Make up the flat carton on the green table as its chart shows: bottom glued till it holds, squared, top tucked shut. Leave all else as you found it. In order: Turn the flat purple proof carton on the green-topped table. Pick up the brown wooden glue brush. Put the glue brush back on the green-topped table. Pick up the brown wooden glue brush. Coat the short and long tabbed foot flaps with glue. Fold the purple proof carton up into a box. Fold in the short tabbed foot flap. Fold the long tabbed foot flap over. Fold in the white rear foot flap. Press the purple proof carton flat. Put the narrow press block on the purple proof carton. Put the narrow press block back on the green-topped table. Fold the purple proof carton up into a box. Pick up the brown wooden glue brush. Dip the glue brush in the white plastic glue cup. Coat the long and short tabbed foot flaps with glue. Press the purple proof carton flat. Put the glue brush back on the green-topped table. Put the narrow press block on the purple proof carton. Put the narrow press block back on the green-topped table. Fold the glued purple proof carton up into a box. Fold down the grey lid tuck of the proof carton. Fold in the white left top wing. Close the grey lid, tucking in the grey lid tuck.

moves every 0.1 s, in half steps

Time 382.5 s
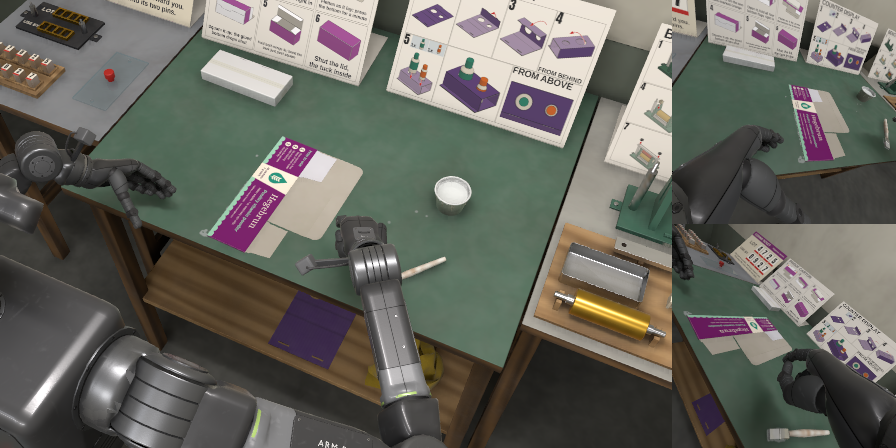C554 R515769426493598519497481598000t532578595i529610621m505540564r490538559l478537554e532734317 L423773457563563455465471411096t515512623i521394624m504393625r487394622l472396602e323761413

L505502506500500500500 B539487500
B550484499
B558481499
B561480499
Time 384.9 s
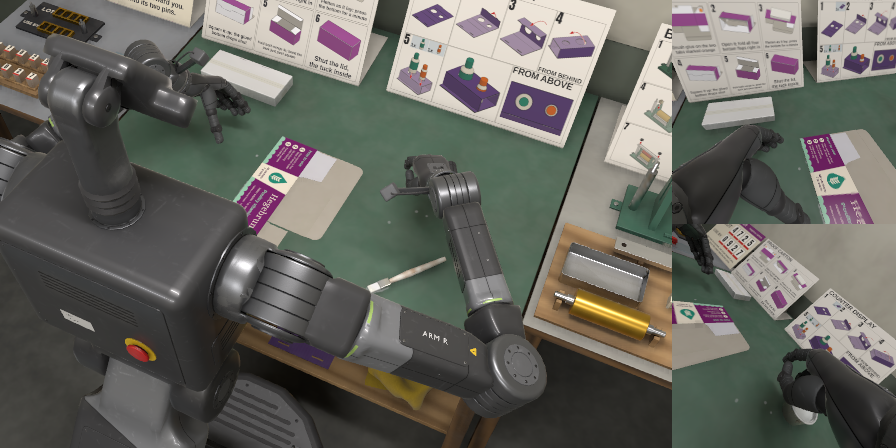C554 R548770461493598519497481598000t532578595i529610621m505540564r490538559l478537554e565734351 L456770510542583464465479409096t515512623i521394624m504393625r487394622l472396602e364754463

L502480574525508530500
L501482572525508530500
L501482572525510530500
L501482572525508530500
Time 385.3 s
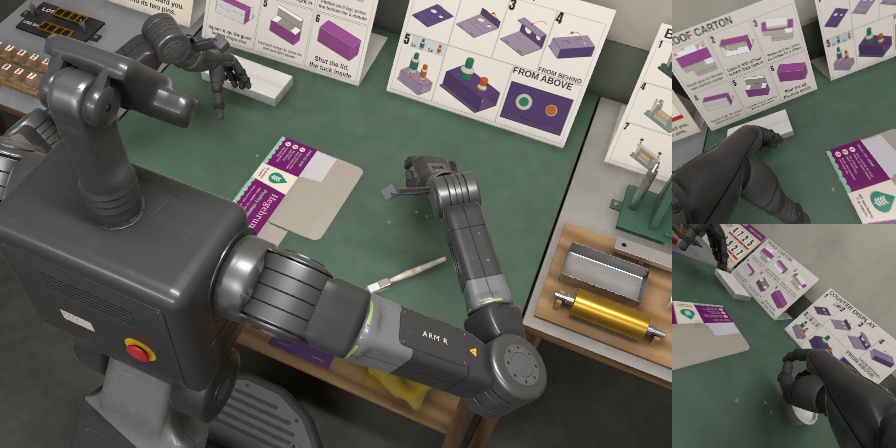C554 R548770461493598519497481598000t532578595i529610621m505540564r490538559l478537554e565734351 L456768524522595477463486408096t515512623i521394624m504393625r487394622l472396602e372747473

L501484572525508530500
L504484573525508530500
L502484574524508533500
L503482572523508531500
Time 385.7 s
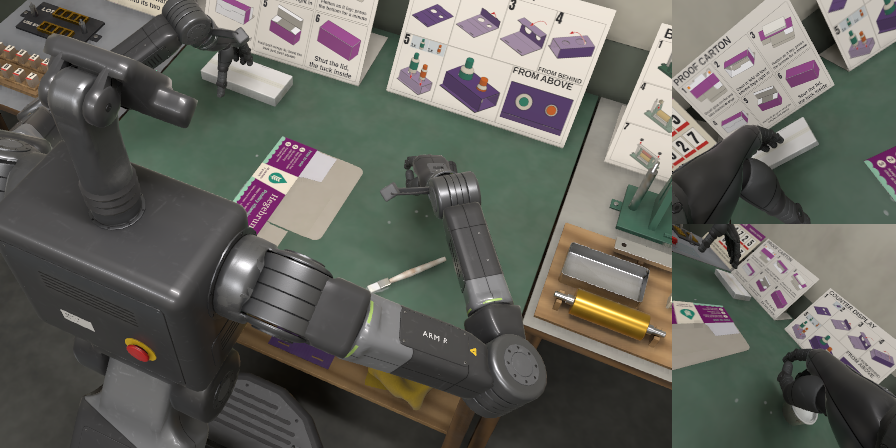C554 R548770461493598519497481598000t532578595i529610621m505540564r490538559l478537554e565734351 L456765539501600491460492409096t515512623i521394624m504393625r487394622l472396602e381739480

L501484572525508530500
L501488572525510530500
L504506575524508528500
L508528578521508526500
